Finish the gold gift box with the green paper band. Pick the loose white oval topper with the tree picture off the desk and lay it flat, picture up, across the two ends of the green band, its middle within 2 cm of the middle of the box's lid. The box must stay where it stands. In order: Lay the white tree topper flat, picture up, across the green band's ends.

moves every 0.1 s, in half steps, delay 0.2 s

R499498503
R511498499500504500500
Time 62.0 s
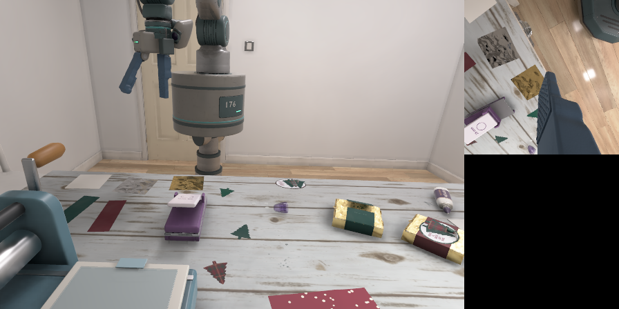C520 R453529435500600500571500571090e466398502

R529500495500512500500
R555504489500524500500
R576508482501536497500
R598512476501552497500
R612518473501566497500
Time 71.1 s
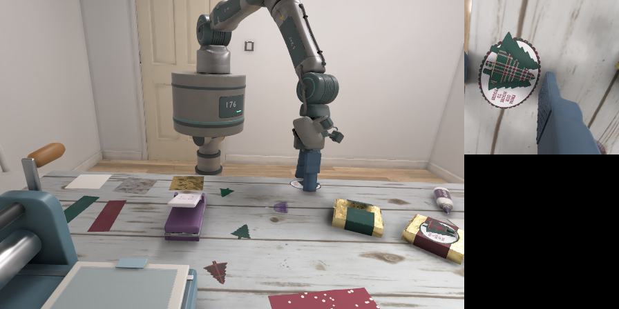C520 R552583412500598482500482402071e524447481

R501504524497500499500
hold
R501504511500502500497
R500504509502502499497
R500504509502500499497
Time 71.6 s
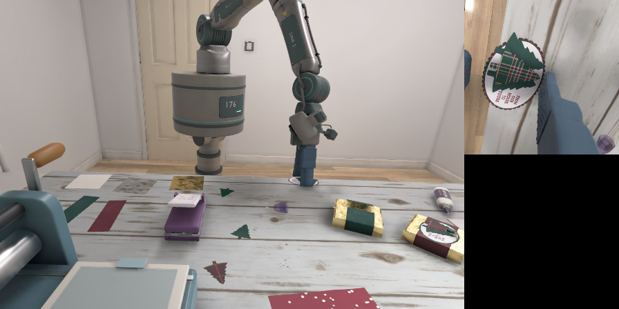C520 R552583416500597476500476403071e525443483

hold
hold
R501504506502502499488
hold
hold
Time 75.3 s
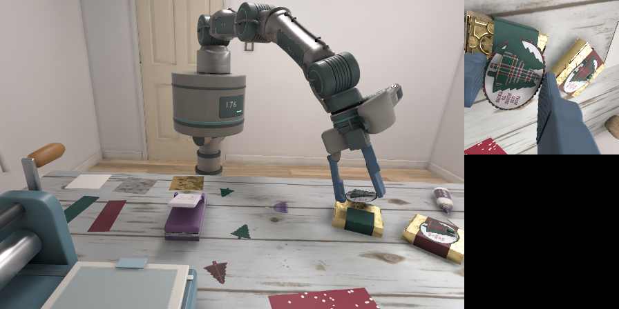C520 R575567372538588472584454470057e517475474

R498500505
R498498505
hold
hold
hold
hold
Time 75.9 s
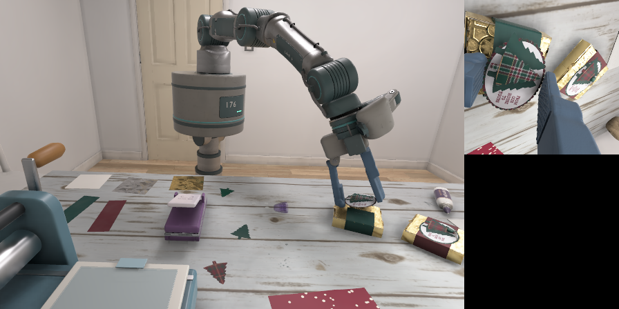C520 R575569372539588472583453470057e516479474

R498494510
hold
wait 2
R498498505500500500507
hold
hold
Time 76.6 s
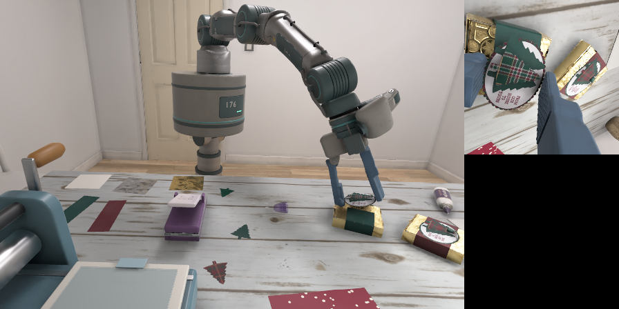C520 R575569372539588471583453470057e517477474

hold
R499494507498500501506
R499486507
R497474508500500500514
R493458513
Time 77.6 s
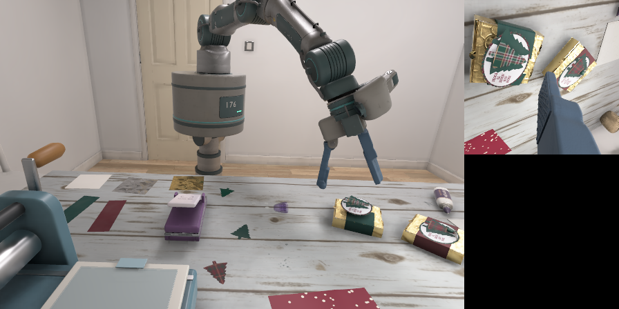C520 R573556377539587471583453471089e516453476

R486458521
R491472513
R496486509
hold
hold
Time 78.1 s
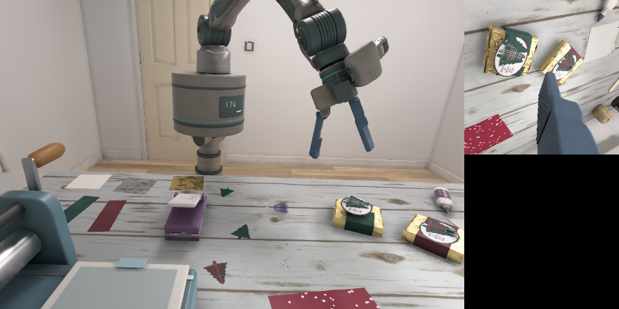C520 R569545382539588471583453470089e514441479

hold
hold
hold
R501496502
hold
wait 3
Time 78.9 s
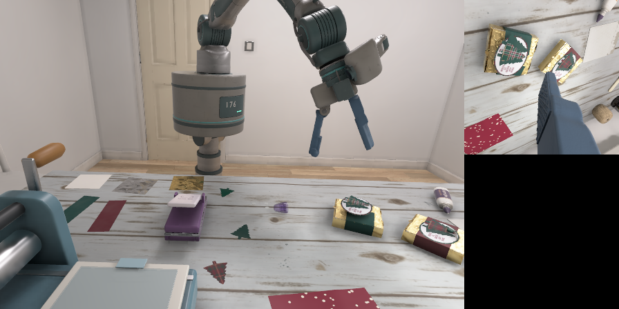C520 R569545382539588471583454470089e514441479

hold
hold
hold
hold
hold
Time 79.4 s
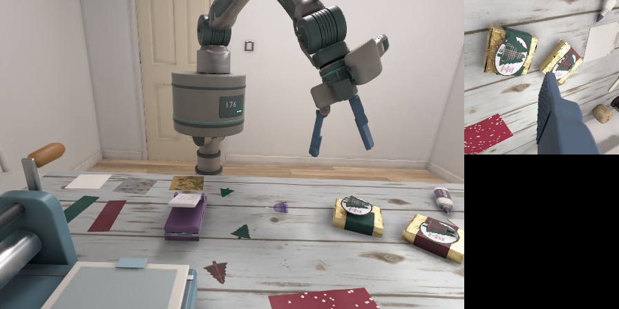C520 R570545382539588471583454470089e514441479

hold
hold
hold
hold
hold
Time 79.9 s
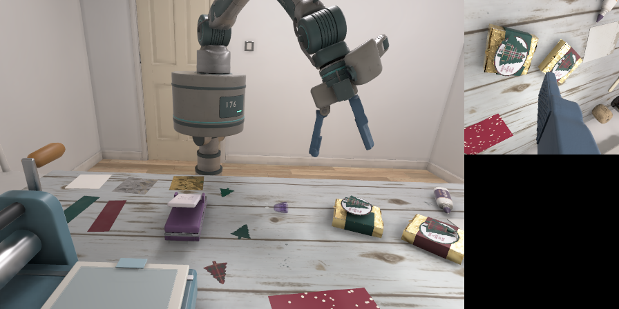C520 R570545382539588471583454470089e514441479

done
